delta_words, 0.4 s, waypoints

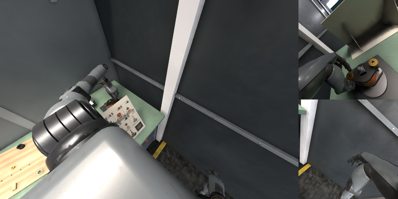R 307 709 -16, 0 100 1, 64 -1 77, 96, tips 17 -13 122, 29 106 123, 6 107 125, -18 107 121. L -295 646 534, 5 100 -2, -85 6 52, 17, tips 17 -24 123, 26 -69 125, 6 -44 75, -13 -40 66. Base. Head 40 52. Camera 1543, 0 78 62, 100 0 0

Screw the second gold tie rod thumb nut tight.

R right 0t500500500i500500500m500500500r500500500 L left 1 up 2 away 1 ccw 24 open 1t500500500i500499500m500500500r500500500 B500500500
